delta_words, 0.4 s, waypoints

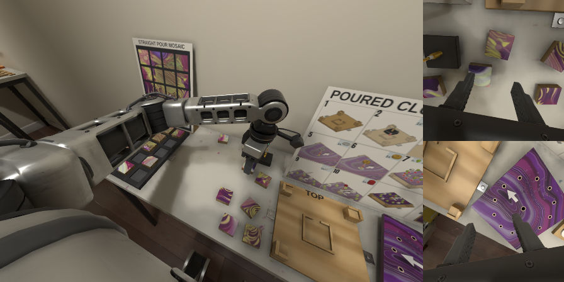R 402 303 13, 0 100 0, 95 0 32, 58. L 132 372 281, -1 100 0, -59 0 -80, 58. Base. Head 25 44. Camera 434, 0 69 72, 100 0 0

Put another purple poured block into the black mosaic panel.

R near 1 cw 1 L right 44 down 4 near 28 tipaway 0 B500500500 E499500
